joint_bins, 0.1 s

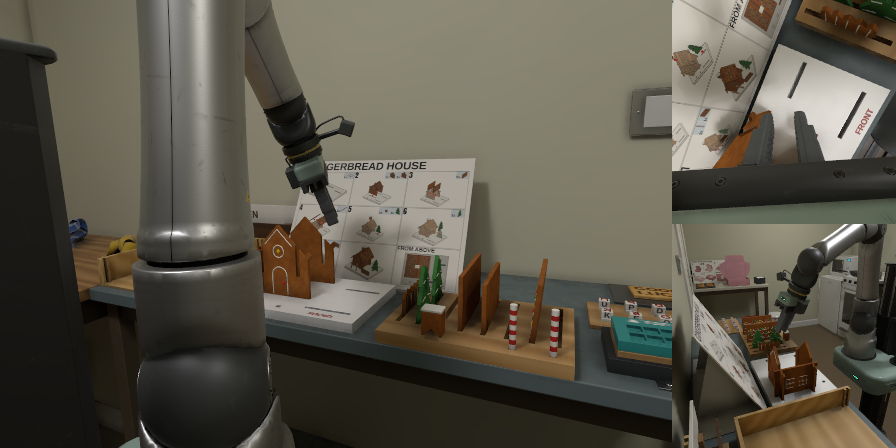R joints -36 3 -13 109 -21 56 95, 485 116 173, 33 -20 -92, -85 -49 -20, 20. Torso joints 399. Base. Camera -213 -270 299, 87 47 -18, 47 -88 -4

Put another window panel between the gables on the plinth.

130 126 126 129 129 129 137 47 128 128 128 128
